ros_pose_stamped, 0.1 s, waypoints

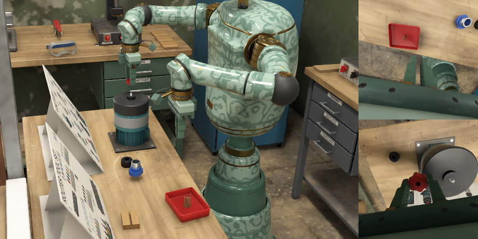R 444 -98 226, -1 0 -100, -12 99 0, 37. L 393 385 241, 0 0 -100, 3 -100 0, 10. Base. Camera 822 1706 979, -27 -85 -45, -96 29 4
right_pose: {position: {x: 0.4441, y: -0.0975, z: 0.2264}, orientation: {x: 0.058, y: -0.998, z: 0.002, w: 0.003}}
right_gripper: {position: 0.0367}
left_pose: {position: {x: 0.3926, y: 0.3853, z: 0.2411}, orientation: {x: -1.000, y: -0.015, z: 0.002, w: 0.001}}
left_gripper: {position: 0.0095}
base: {forward: 0.0000, left: 0.0000, turn_left: 0.000}

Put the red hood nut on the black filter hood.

right_pose: {position: {x: 0.4478, y: -0.0780, z: 0.2334}, orientation: {x: 0.183, y: -0.983, z: 0.000, w: 0.000}}
right_gripper: {position: 0.0003}
left_pose: {position: {x: 0.3922, y: 0.3852, z: 0.2414}, orientation: {x: -1.000, y: -0.016, z: -0.002, w: 0.002}}
left_gripper: {position: 0.0098}
base: {forward: 0.0001, left: -0.0005, turn_left: 0.000}
